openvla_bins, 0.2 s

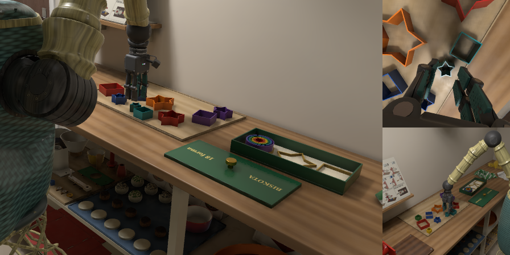R -203 -124 1480, -9 92 37, -53 27 -81, 41. Base. Camera 533, 9 -92 -37

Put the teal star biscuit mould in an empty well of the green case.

128 128 128 127 128 128 93 128 128 128
